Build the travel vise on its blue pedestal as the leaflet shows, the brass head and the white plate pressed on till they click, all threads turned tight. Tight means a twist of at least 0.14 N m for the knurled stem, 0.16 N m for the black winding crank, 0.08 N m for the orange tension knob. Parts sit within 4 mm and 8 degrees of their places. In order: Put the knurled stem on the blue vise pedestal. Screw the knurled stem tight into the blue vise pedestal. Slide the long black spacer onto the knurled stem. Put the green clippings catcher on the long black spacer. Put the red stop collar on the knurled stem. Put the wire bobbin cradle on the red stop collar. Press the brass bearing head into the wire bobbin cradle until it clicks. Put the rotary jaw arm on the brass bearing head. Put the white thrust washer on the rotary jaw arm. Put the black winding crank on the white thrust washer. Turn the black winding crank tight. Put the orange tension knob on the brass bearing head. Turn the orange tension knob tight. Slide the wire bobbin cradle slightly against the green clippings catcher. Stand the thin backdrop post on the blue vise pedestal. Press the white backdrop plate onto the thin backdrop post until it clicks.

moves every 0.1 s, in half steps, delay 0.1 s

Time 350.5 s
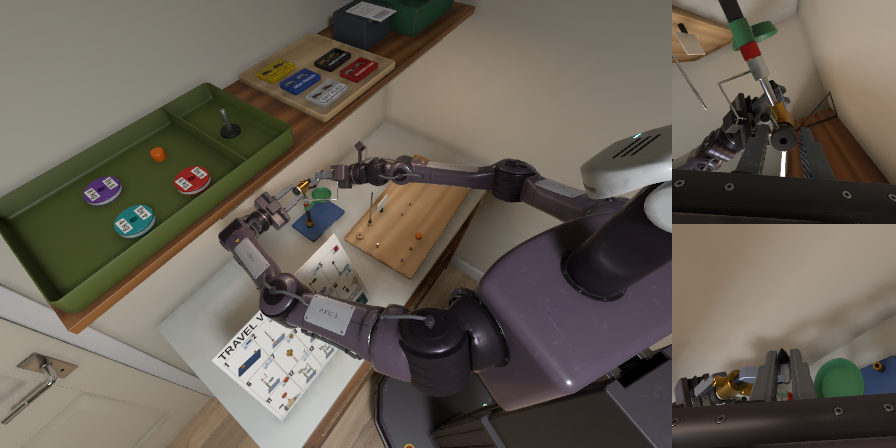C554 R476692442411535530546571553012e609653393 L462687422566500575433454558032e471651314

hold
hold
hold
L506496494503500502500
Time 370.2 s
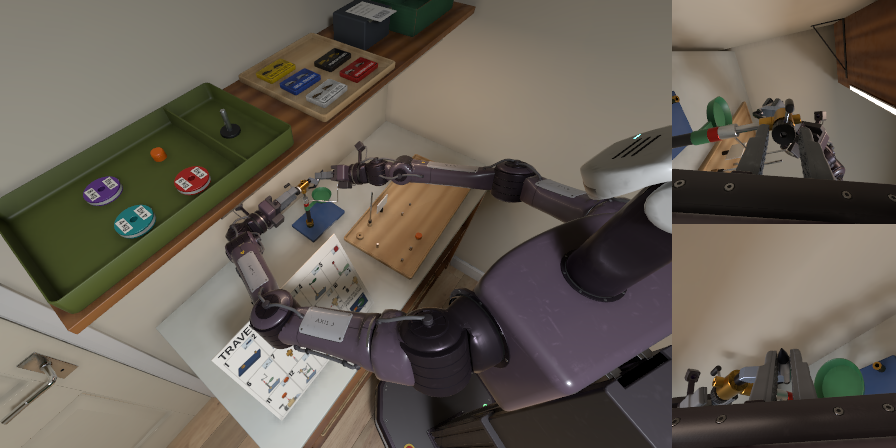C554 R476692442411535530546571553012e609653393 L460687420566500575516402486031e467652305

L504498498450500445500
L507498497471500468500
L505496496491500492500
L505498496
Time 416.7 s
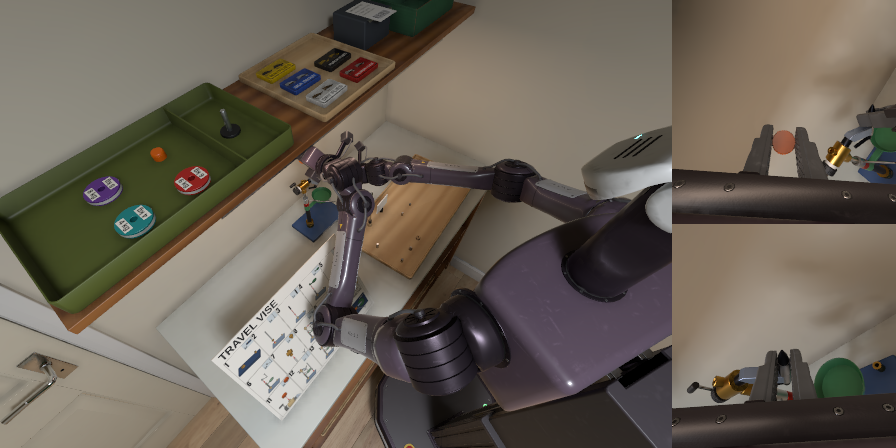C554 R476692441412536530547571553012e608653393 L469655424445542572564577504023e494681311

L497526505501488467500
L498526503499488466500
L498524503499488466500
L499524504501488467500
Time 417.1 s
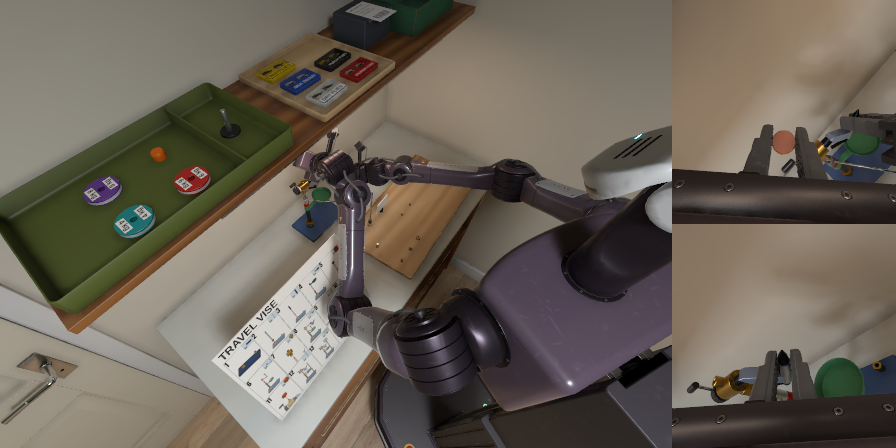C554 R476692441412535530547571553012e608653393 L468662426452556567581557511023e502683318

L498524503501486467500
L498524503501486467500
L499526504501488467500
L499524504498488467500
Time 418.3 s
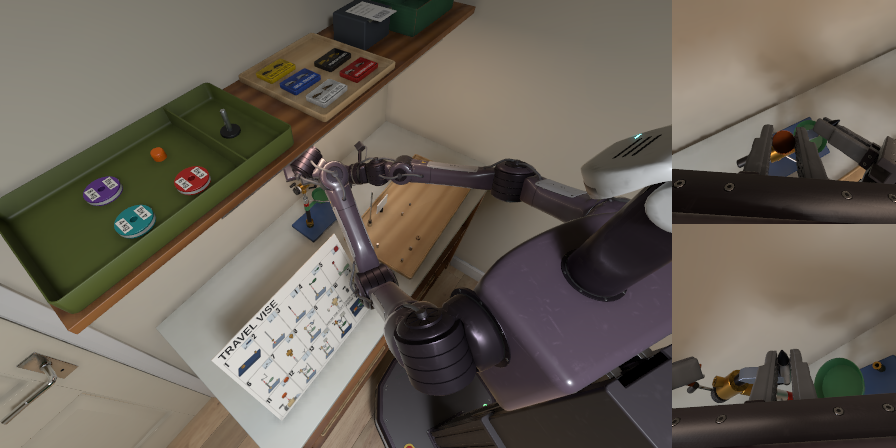C554 R476692441412535530547571553012e608653393 L466676429480578559595500532023e518678333

hold
hold
L501498498
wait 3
L503506495498500499500
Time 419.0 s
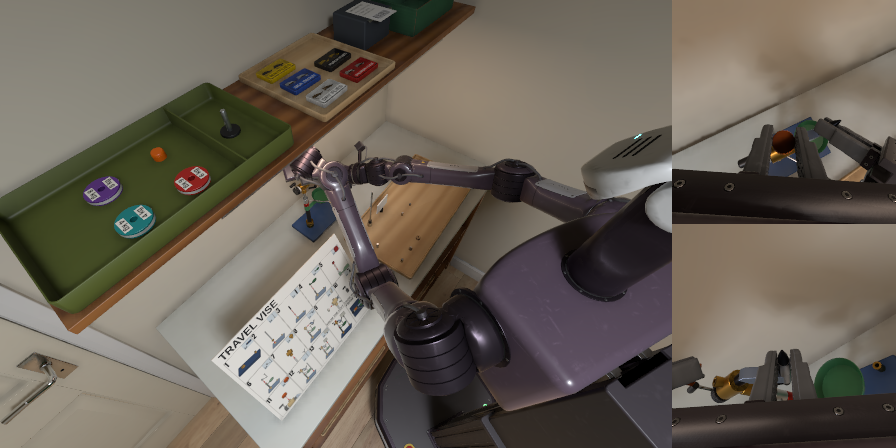C554 R476692441412535530547571553012e608653393 L465676429480578559595500532023e518678333

L503514495497500498500
L503518495
L504518498
hold
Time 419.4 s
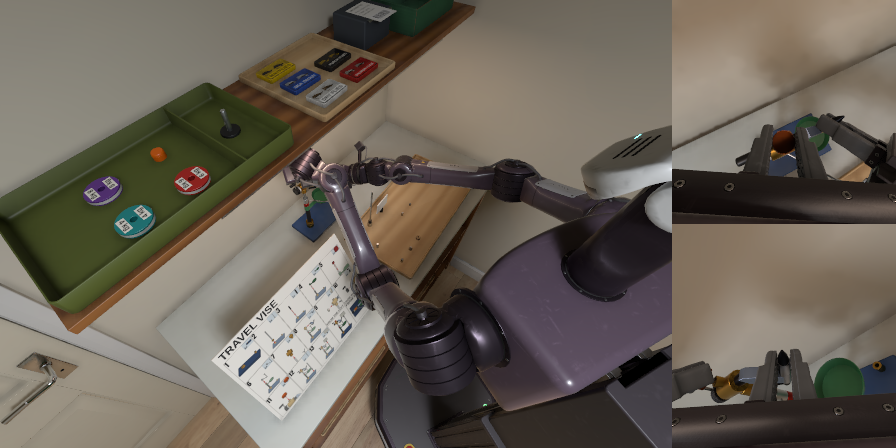C554 R476692441412535530547571553012e608653393 L466679428481579558595500532023e519678333

L502500497
hold
hold
L506500499500512500500
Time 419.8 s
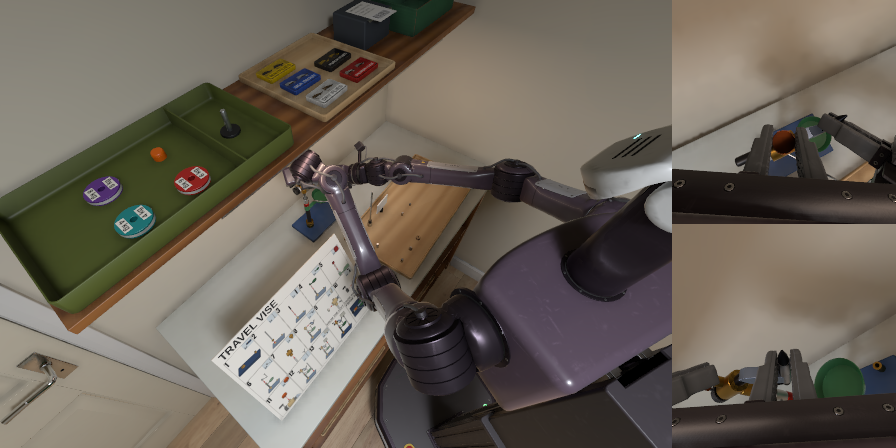C554 R476692441412535530547571553012e608653393 L465680428480579558595500532023e520679332

L508500498500526500500
L508498498498538499500
L508498498498546499500
L508498498498550499500
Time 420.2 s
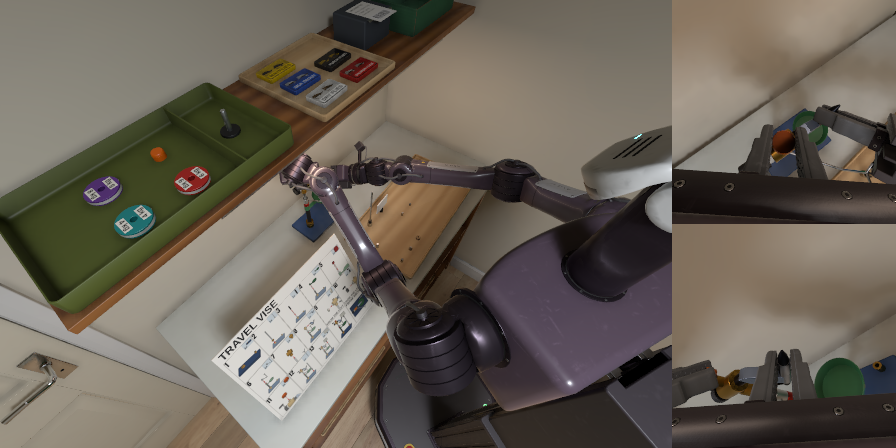C554 R476692441412535530547571553012e608653393 L466680428493579561599500511023e523677335

L509498497500550500500
L509498497501550498500
L509498497500550500500
L509498497500548500500
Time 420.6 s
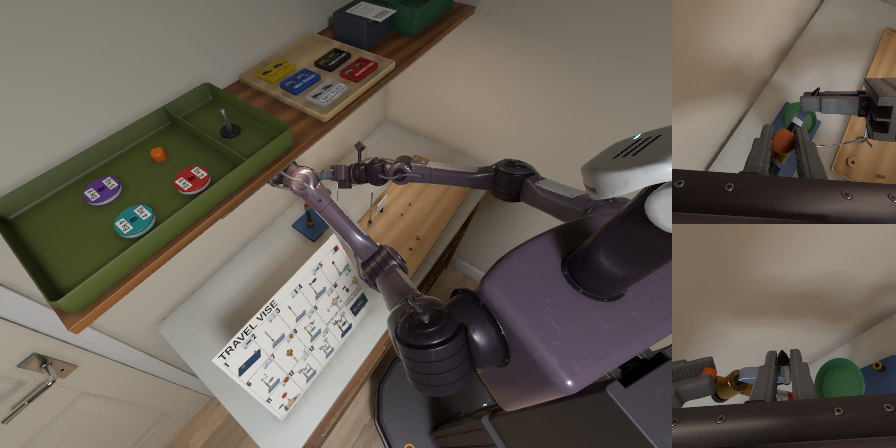C554 R476692441412535530547571553012e608653393 L467680428517579559596500472023e523670341

L508498496499548497500
L508498496498550499500
L508498496500550500500
L508498496501548498500
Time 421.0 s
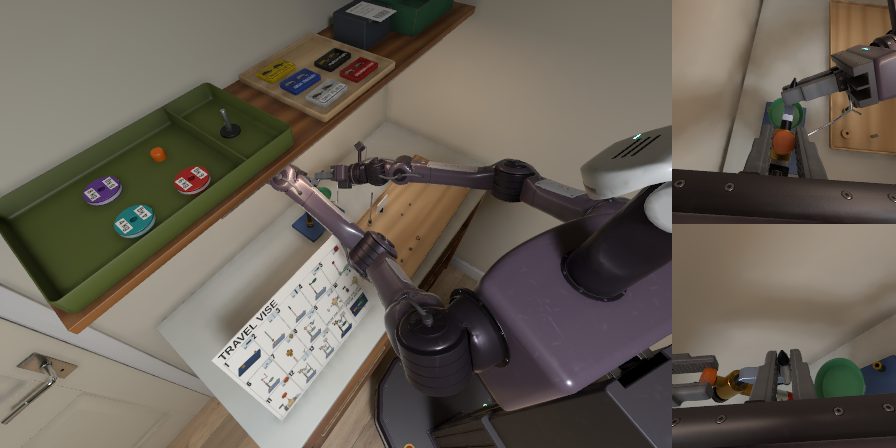C554 R476692441412535530547571553012e608653393 L467680428537580548578500438023e517661346

L508498496500548500500
L506498494500546500500
L506498494501542498511
L505498496501524498500
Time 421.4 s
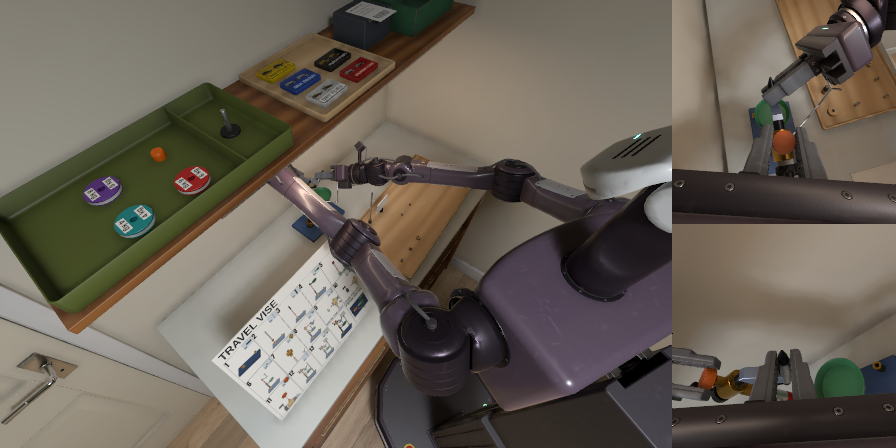C554 R476692441412535531547571553012e608653393 L468680427552579531551500414023e506651347

L505498496500508500500
hold
hold
hold
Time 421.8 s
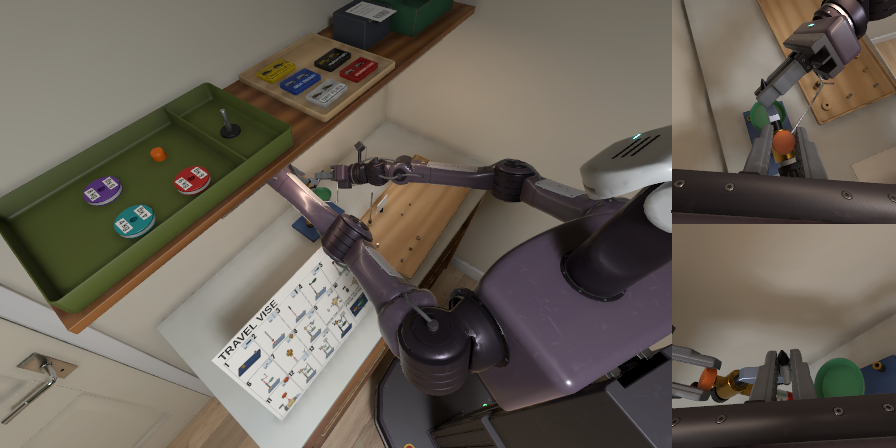C554 R476692441412536530547571553012e608653393 L468680427555579526544500410023e502646347

hold
hold
L504498498500498500500
L504498498497494505500
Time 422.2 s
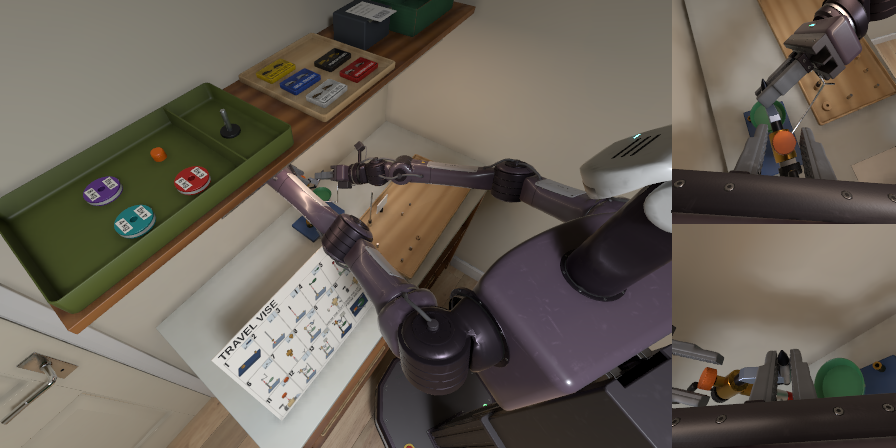C554 R476692441412535530547571553012e608653393 L468680427555579527544500410034e502646347

L505498496492490512500
L507500497488486518500
L506500499484484523500
L506500499483482525500
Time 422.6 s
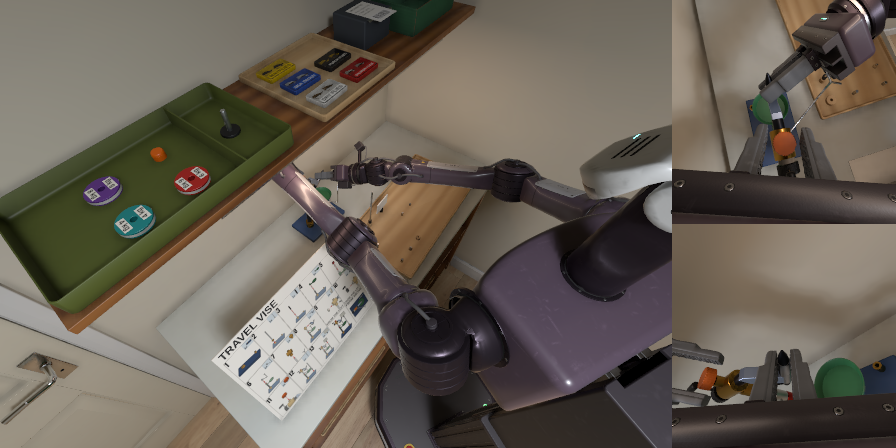C554 R476692441412536530547571553012e608653393 L468681428544586525552498415034e504649347

L504500498484482523500
L504498498484482523500
L504498498484482523500
L504498498488486518500
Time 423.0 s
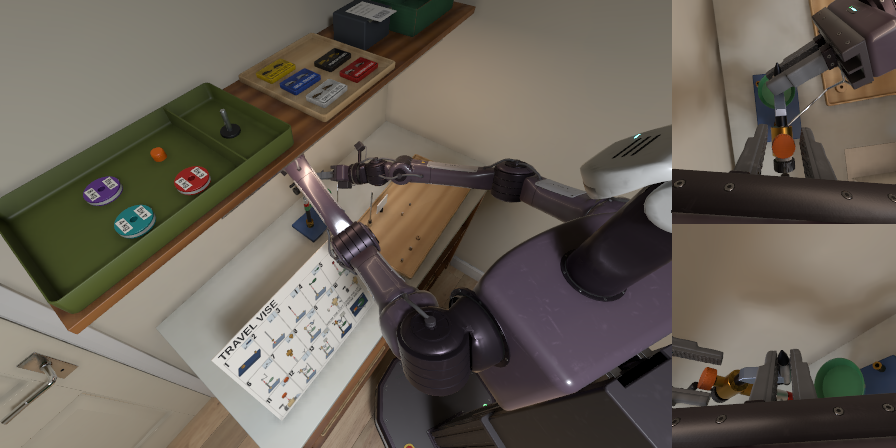C554 R476692441412536530547571553012e608653393 L468681428524595518564499423034e506653347

L504498498491486513500
L503498499494470508500
L500498500498450503500
L497498501500430500500
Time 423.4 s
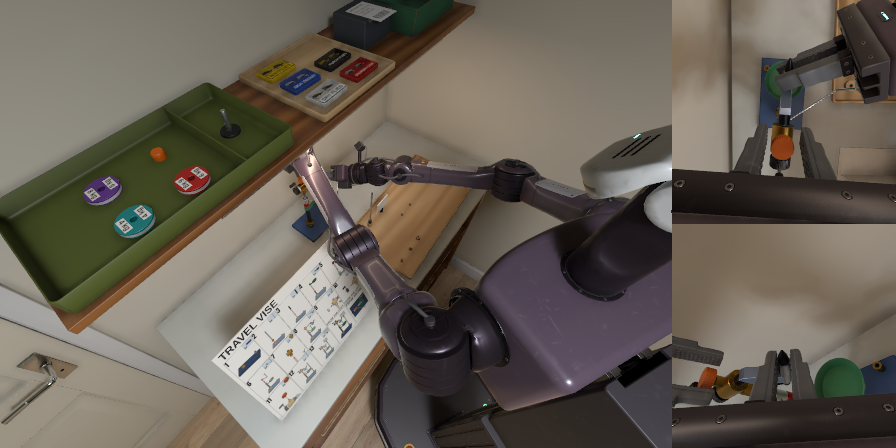C554 R476692441412535530547571553012e608653393 L468681428513598515578500437034e506655346

L497498501500416500500
L496498499500410500500e499510494
L494498498502408501500
L495498497500408500500
